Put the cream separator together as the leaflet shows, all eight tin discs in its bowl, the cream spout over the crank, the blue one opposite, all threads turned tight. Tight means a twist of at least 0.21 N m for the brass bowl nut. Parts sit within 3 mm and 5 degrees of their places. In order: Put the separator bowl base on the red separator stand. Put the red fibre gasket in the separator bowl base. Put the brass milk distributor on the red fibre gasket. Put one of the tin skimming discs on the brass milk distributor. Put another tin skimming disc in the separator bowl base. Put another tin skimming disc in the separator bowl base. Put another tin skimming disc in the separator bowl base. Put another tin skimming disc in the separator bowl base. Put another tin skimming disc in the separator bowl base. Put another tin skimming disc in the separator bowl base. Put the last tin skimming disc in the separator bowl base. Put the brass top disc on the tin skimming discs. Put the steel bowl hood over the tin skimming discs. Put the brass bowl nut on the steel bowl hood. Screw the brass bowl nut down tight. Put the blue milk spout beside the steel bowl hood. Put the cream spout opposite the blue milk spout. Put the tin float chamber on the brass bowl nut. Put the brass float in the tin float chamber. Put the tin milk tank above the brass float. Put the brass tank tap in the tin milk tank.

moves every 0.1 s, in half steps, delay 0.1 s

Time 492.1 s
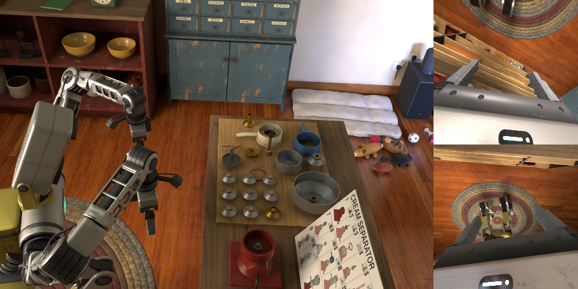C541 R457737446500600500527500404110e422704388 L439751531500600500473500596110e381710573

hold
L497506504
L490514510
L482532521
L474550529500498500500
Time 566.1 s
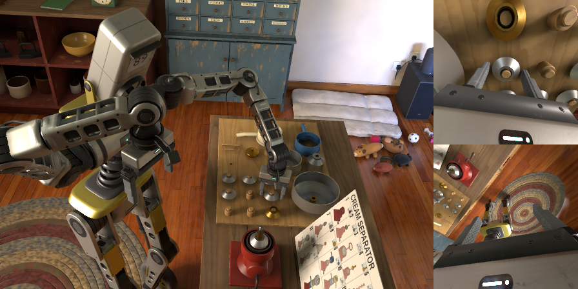C541 R466676419500600500443500418110e398643409 L561805531500600500403500525056e529711582

hold
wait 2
L500488500
L500472500
L500448497
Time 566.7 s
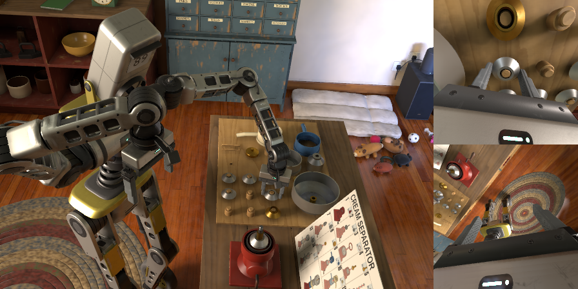C541 R467676419500600500443500418110e398643409 L561803531500600500403500525056e529710583

L499428493
L494410479
L488404460e503470500
L485410440e515472477
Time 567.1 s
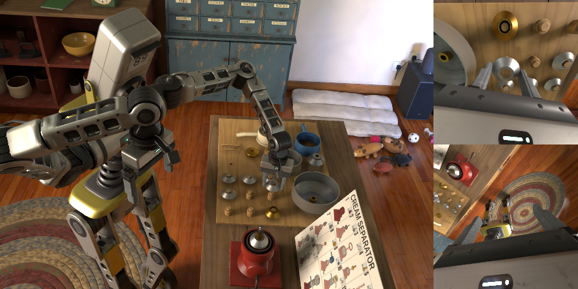C541 R466676419500600500443500418110e398643409 L560787528500600500403500525056e527706587

L479420424
L476434414
L474442405
L473450401
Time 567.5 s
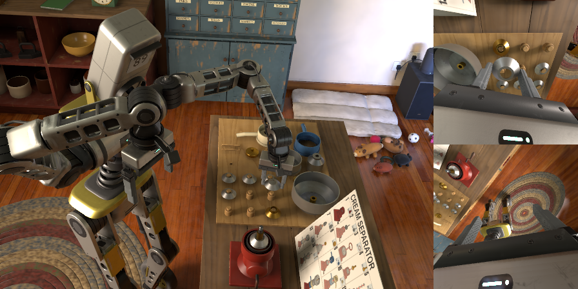C541 R466676419500600500443500418110e399644409 L555771511500600500403500525056e531701580

L472454399
L472460399e522478413
L471462398
L471466395
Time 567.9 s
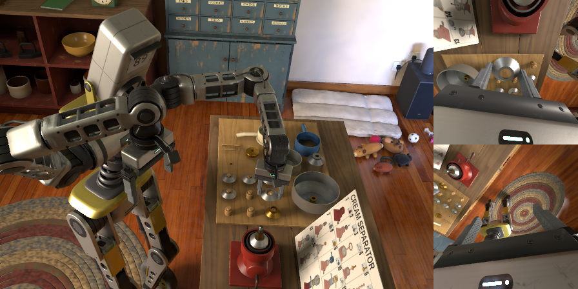C541 R467676419500600500443500418110e399643409 L549761490500600500403500525056e537697563

L471470395
L472476396
L474484402
L480500421
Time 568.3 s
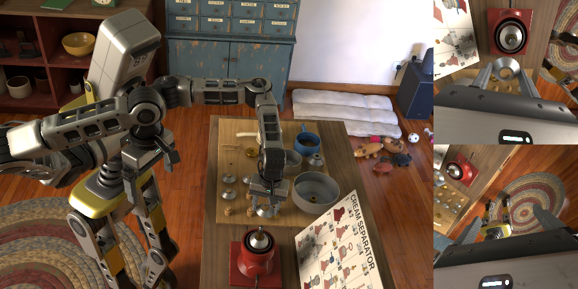C541 R466676419500600500443500418110e399643409 L543755467500600500403500525056e538694542

L486518445
L493540472
L498554491
L500550500
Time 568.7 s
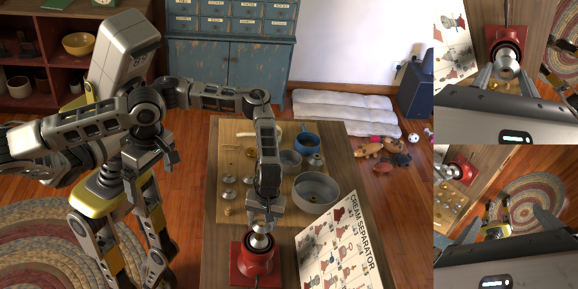C541 R466676419500600500443500418110e399643409 L540761457500600500403500525056e536696529

L500536500
L500518500
hold
hold
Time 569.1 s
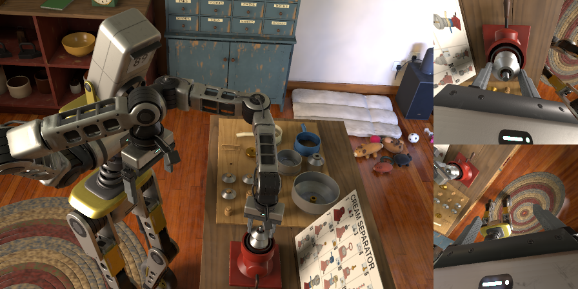C541 R466676419500600500443500418110e399643409 L541767457500600500403500525056e536700528

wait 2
L500502500
L500506500
L500512500
L499514498
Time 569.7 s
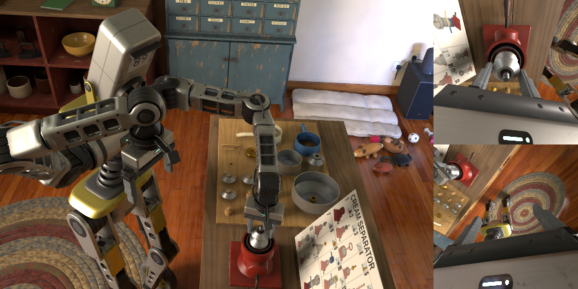C541 R466676419500600500443500418110e399643409 L541768457500600500403500525056e536701528

L499522498
L500528500
L501528502e499506496
L500520500
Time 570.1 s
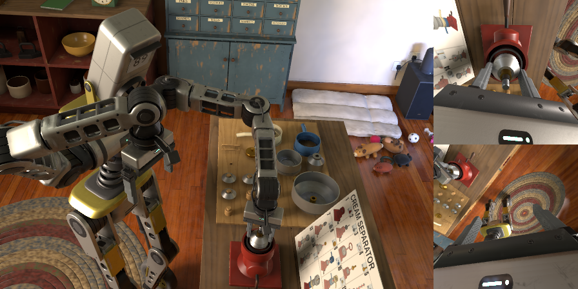C541 R466676419500600500443500418110e399643409 L541773457500600500403500525056e536703528

L500510500
hold
hold
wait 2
L500500500500500500512
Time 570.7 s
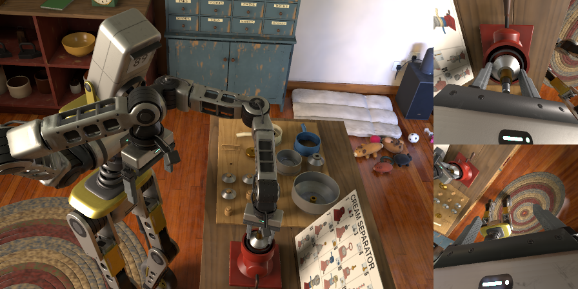C541 R466676419500600500443500418110e399644409 L541775457500600500403500525056e535703527

hold
hold
hold
L500494500
L500482500
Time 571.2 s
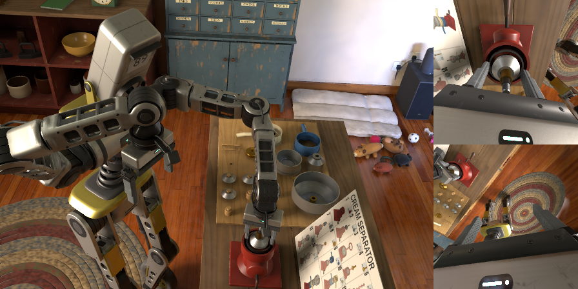C541 R466676419500600500443500418110e399644409 L541775457500600500403500525068e535703527

L498468504
L498454510
L492458525
L487476547
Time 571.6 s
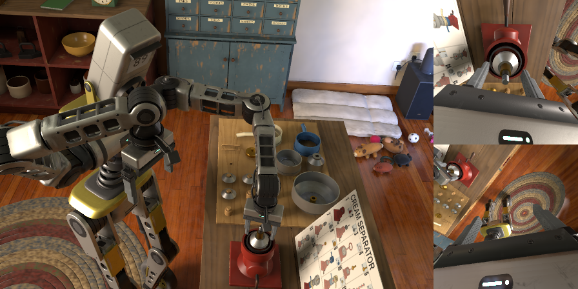C541 R466676419500600500443500418110e399644409 L540769458500600500403500525068e536700529

L482500569
L478520587
L473532597
L471536601
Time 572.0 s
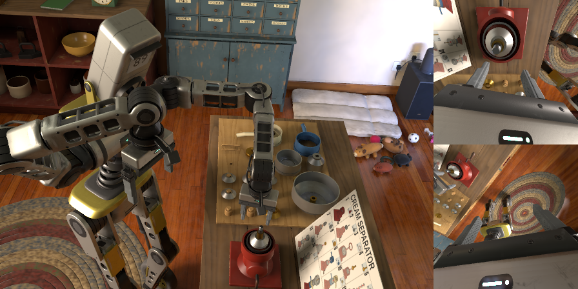C541 R466676419500600500443500418110e399644409 L537767472501600500403501525068e538699543

L471536601
L471536601
L471534601
L471532601
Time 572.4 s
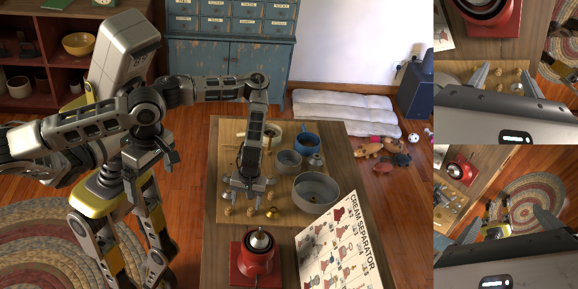C541 R466676419500600500443500418110e399644409 L531775493500600499403501525068e537702563

L471532601e465506593
L473530602e457502592
L474532598
L475538593
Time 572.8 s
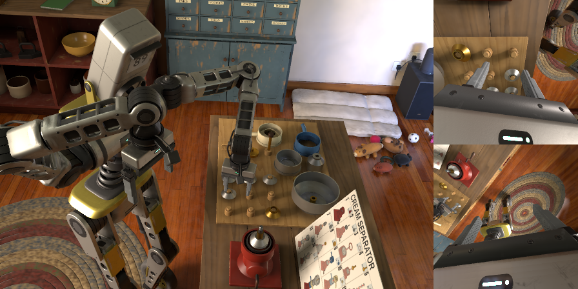C541 R467676419500600500443500418110e399644409 L525782515500600500403501525068e529703584

L478546575
L487554547
L495552522
L498540507
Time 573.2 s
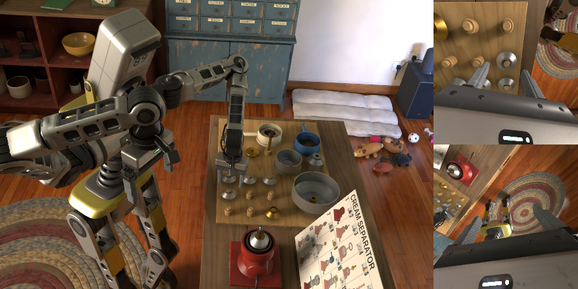C541 R466676419500600500443500418110e399643409 L520791531500600500403500525068e520705596

L498524501
hold
hold
hold
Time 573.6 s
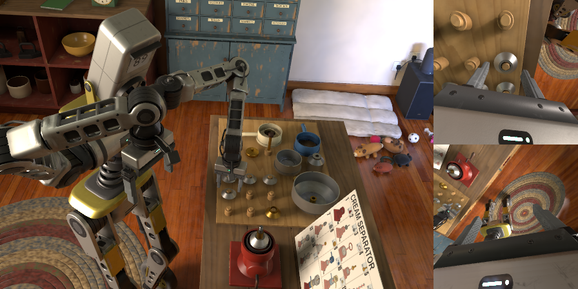C541 R466676419500600500443500418110e399643409 L520797532500600500403500525068e521707595

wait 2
L500510500
L500520500
L500530500
L500532500
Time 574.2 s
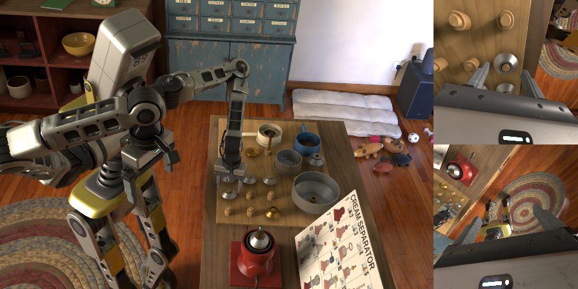C541 R466676419500600500443500418110e399643409 L520799532500600500403500525068e522708594

L500528500
L501518502
L500508500
hold
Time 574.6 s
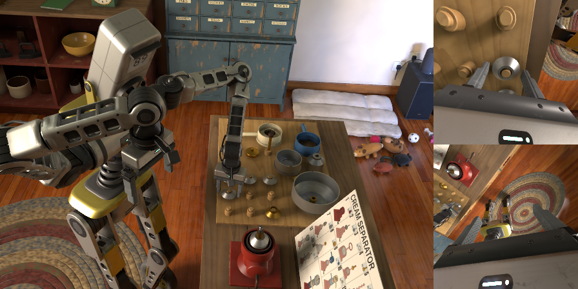C541 R467676419500600500443500418110e399643409 L520805532500600500403500525068e523710592

hold
L500500500500500500486
hold
hold
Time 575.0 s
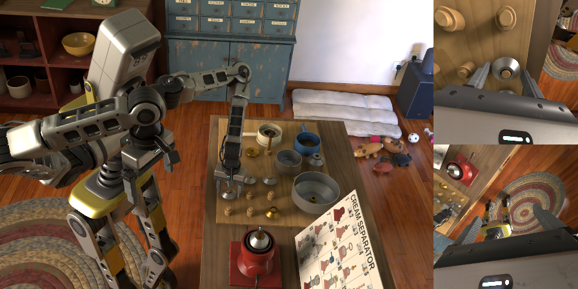C541 R466676419500600500443500418110e399643409 L520805532500600500403500525056e523710592

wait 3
L500488500
L500472500
L500448497
L502426493
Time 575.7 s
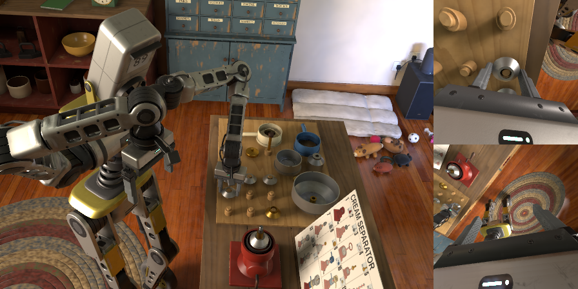C541 R467676419500600500443500418110e399643409 L520802532500600500403500525056e523709593

L506410479
L511404460e511476488
L518410439e531476462
L522420423e547476438
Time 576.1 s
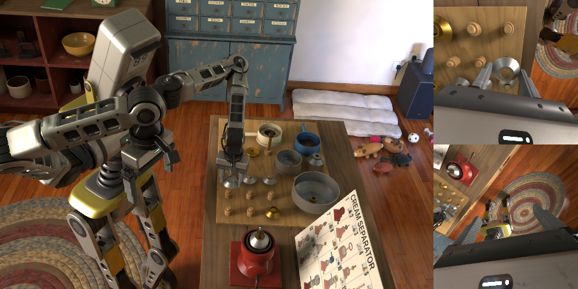C541 R466676419500600500443500418110e399644409 L521784527500600500403500525056e521704595

L523434411e550478423
Re499500498 L525442404e549476411
L527450400e542476403
L530456398e535478404
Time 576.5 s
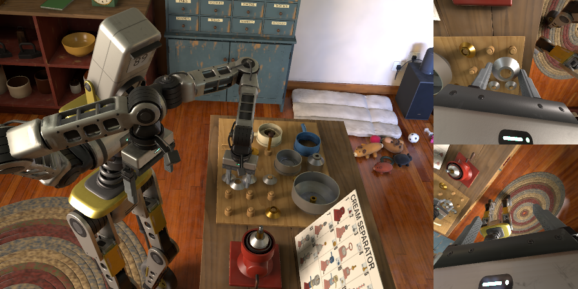C541 R466676419500600500443500418110e398643409 L526769509500600500403500525056e531699580

L530460398e527480403
L529462396e519478400
L528466395
L529468394
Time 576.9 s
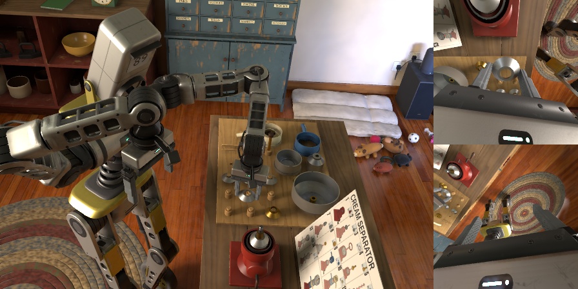C541 R466676419500600500443500418110e399644409 L532760487500600500403500525056e537694558

L530476395
L528484402
L522502420
L516520443
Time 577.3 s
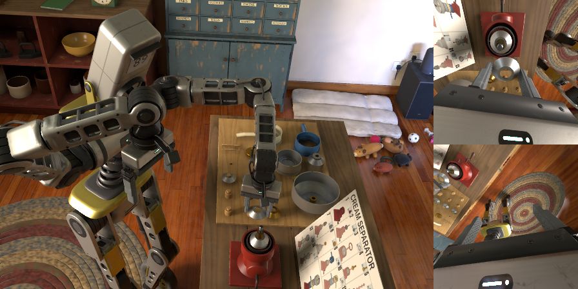C541 R466676419500600500443500418110e399644409 L538755465500600500403500525056e537693537

L510542471
L505554491
L501550502
L501534502
